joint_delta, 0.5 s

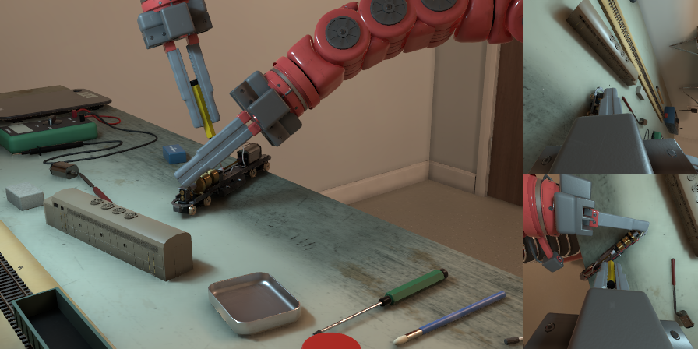R joints 48 33 -23 -10 23 -23 -84, 590 -251 946, -14 27 -95, 92 -31 -22, 10. L joints -26 9 -11 15 -49 -12 109, 655 -186 899, 79 -23 -57, 43 -45 78, 0. Torso joints 827. Camera 991 447 1140, -54 -78 -32, -82 58 -3

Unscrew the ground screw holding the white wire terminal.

R499499501500498500500491 L501501500499501500500500
